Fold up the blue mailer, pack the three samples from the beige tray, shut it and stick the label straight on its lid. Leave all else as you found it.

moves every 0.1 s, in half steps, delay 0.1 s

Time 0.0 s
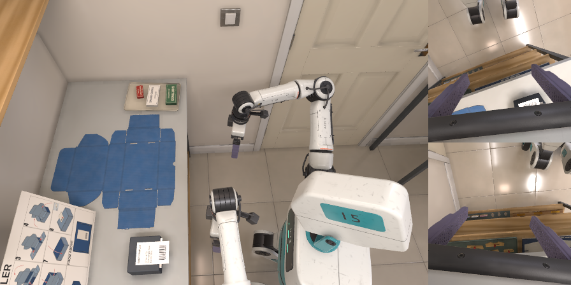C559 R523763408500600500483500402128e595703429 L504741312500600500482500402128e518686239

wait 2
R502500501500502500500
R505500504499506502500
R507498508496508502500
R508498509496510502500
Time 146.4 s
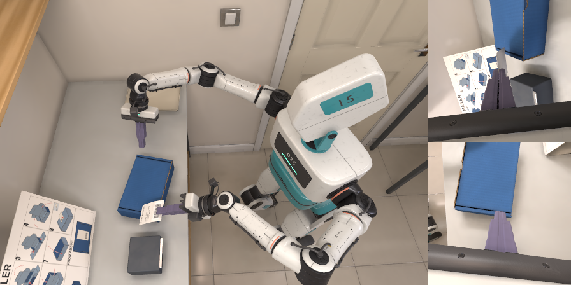C559 R427754398493591459401500517000e491719463 L449751336412547506547588495000e558699282

L468506600501510496500
L471506600500512497500e459504570
L475506592500512497500e466504568
L483504556e480504541
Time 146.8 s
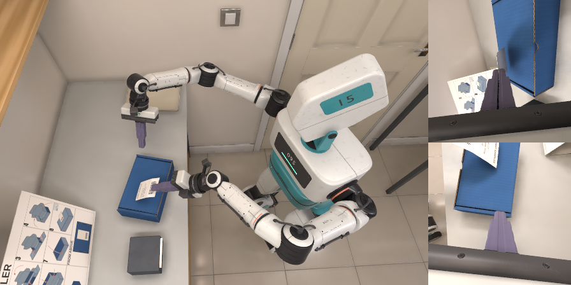C559 R427754398493591459401500517000e491720463 L442752358415550513549586491000e549700298

L495500519
hold
hold
R495504481 L480508499
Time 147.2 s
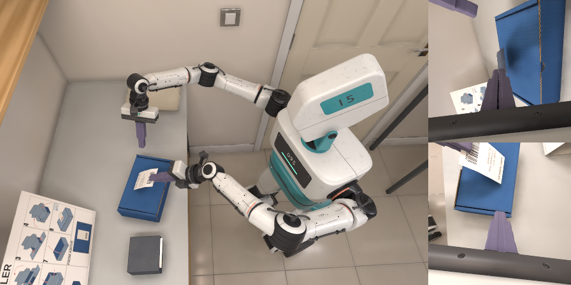C559 R427754398493591459401500517000e491719463 L441753362415551515550586490000e548700300

R493508461 L466514501499502502500
R490510451 L480522499
R493508451 L504526498
R493508451 L517528495
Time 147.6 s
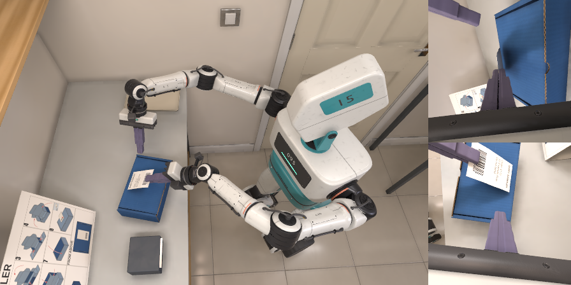C559 R425756391493591459401500517000e489719458 L436756363415550515549586489000e546703301

R490508451 L517530495
R490508451 L512532497
R492512450 L510532498
R489528440 L507532498
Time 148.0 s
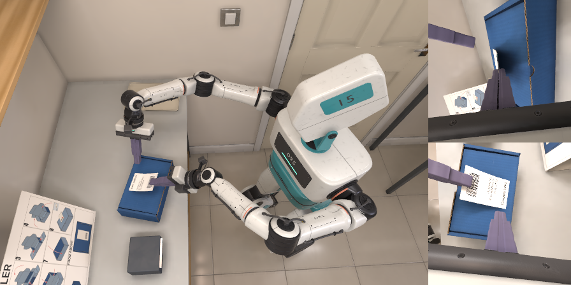C559 R424758378493591459401500517000e487719446 L440763362415550515549587489000e545708298

R487546430 L504530498e496512502
R490550446 L503520500e496504505
R494542472 L502506501498498499500e499498504
R498524490
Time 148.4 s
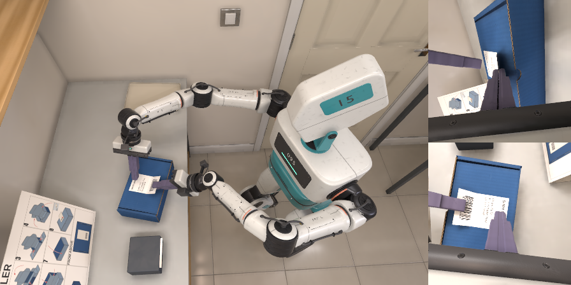C559 R422766367494591459401501517000e486722437 L440768362415550515549587490000e545709298

hold
hold
hold
hold
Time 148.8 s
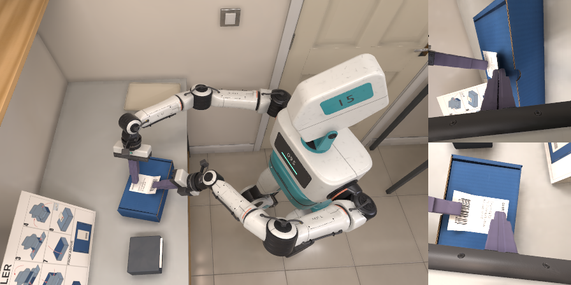C559 R421769365493591459401500517000e485723437 L441768362415551514550586489000e545709299

R500504500
R500508500
R500512500
R500514500
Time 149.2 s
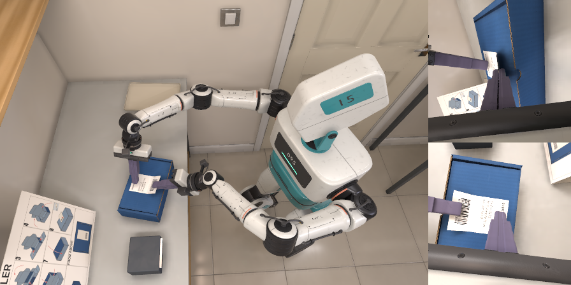C559 R421769365493591459401500517000e485723437 L441768362415550514549586489000e545709299

hold
hold
hold
L498498499500500500514
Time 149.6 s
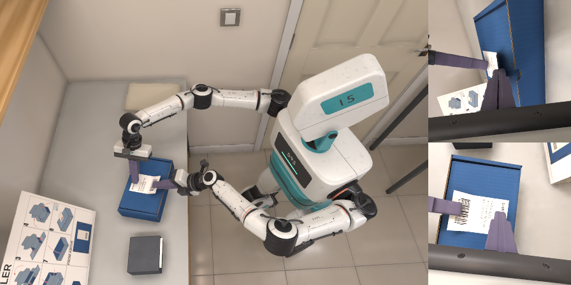C559 R421769365492591458401500517000e485724437 L441768362415550514549586490000e545709299

L498496499
L498492499
L504492498
R499516502 L521494496
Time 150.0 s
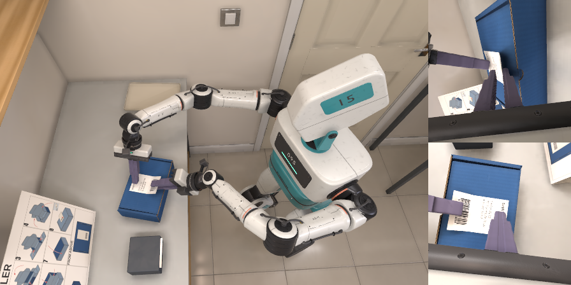C559 R421769365493591458401500517000e485724437 L440767362415550514549586490014e545708298

L532492492
L510484498
L479478504
L446488510501502498500
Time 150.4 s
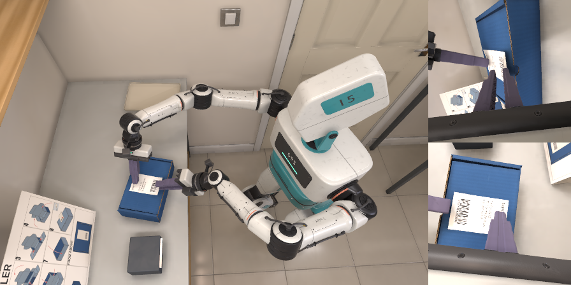C559 R421769365492591458401500517000e485724437 L445765361415550514549587490014e547706296

L426502512
L439520512502500501500
L463528508
L483520502
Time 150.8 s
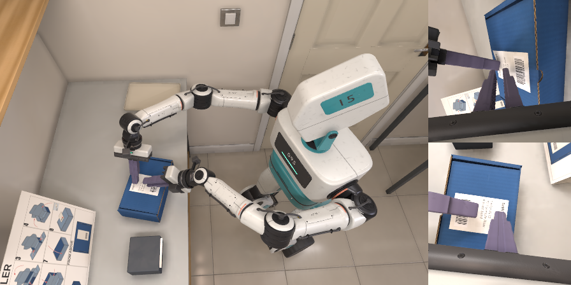C559 R421769365492591458401500517000e485724437 L432764363415550515549586490014e543710304

L494508501500500500500
L498504499
hold
L498502499
hold
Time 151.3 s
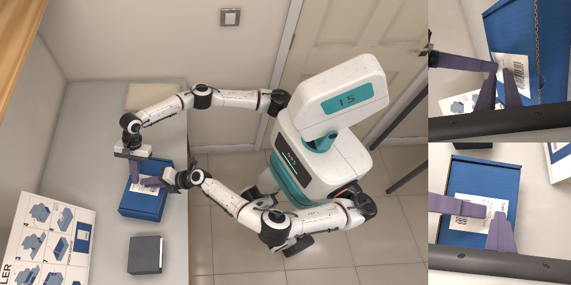C559 R421769365492591458401500517000e485724437 L430767364415550515549587490014e542712306

L497502500
L497504500
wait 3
L497508500
hold
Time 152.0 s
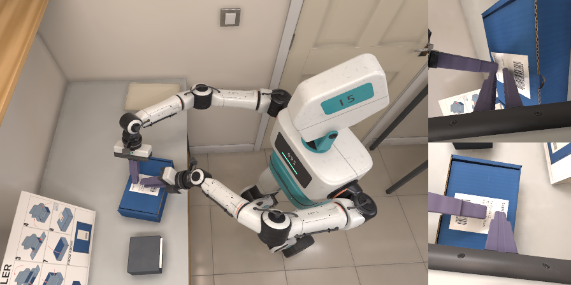C559 R421769365492591458401500517000e485724437 L430767364415550515549587490014e541712306

L497508500
L504510498
L515510497
L527510496
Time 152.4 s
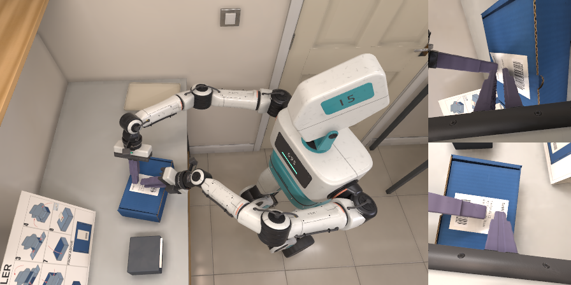C559 R421769365492591458401500517000e485724437 L430767364414549515548587490013e541713305

L532510495
L532512495
L531512494
L531512494
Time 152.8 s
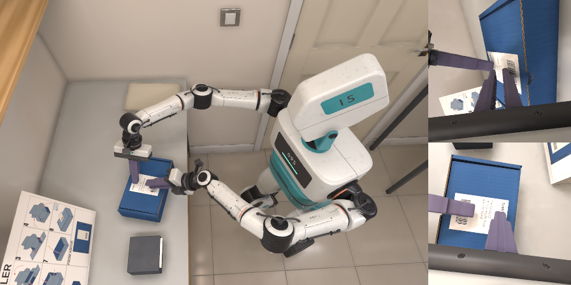C559 R421769365492591458401500517000e485724437 L436767363414549515548587490013e543712301

L532512495
L527512496
L514512498
hold
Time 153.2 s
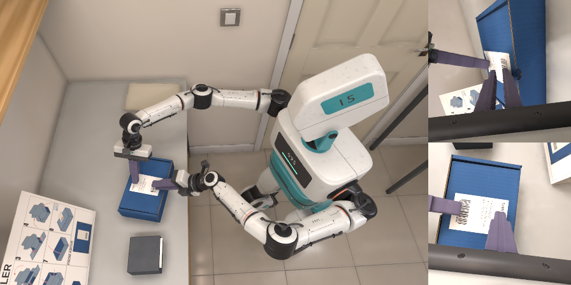C559 R421769365492591458401500517000e485724437 L442767362414549515548587491013e545711296

hold
R505484519501500498540 L502480481501500496540
R511456540501500498540 L503452458501500496540
R521442558500500500540 L500440436498500499540
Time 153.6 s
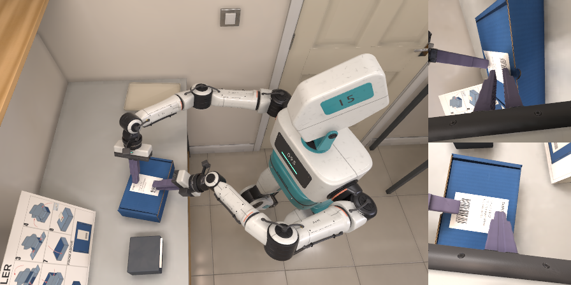C559 R422768367493591459401500517000e485723439 L442766360415550515549587491014e546710295

R526452573500500500540 L500450426498500499540e537460460
R526460580498500499530 L497460418500500500540e540462460
R527462581500500497500 L496462415500500500529e540470460
R529460579501500498500 L499460415
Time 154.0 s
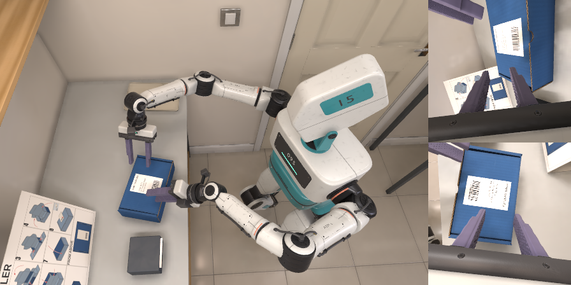C559 R427757382492591458402500517060e488720454 L442755344415550515549587490053e554701286

R526462573 L499462422
R515478545 L499478453
R504494514 L498494483
hold
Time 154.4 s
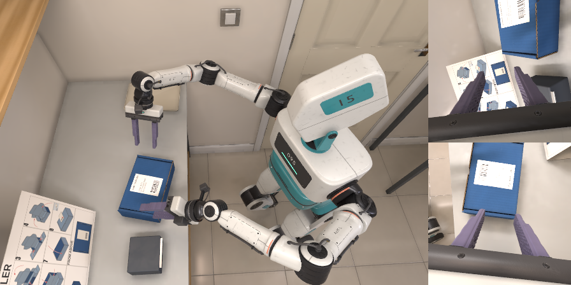C559 R432750397492591459402500518060e492719465 L442747329415550515549587490060e561697280

hold
L500500503
hold
hold
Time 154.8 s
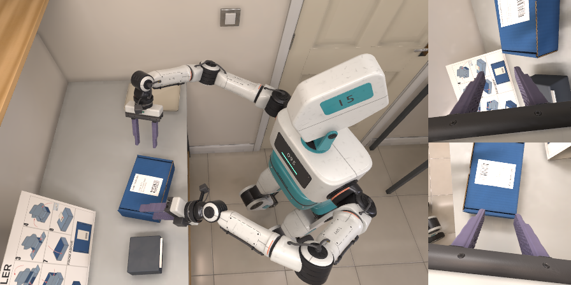C559 R432750396493591459402500517060e492719465 L442747329415550515549587490060e561697280

hold
hold
hold
L501500498
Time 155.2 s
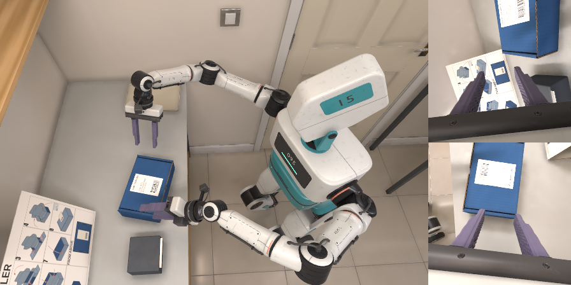C559 R432750396493591459402500517060e492719465 L442747329415550515549587490060e561697280

hold
hold
hold
hold
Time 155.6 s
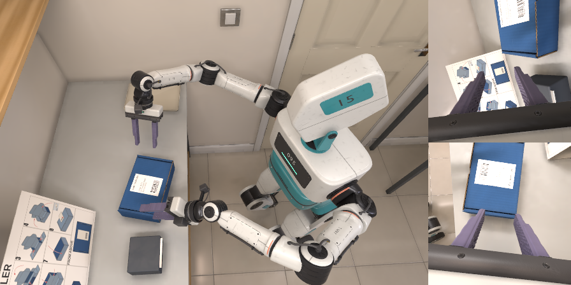C559 R432750396493591459402500517060e492719465 L442747329415550515549587490060e561697280

done
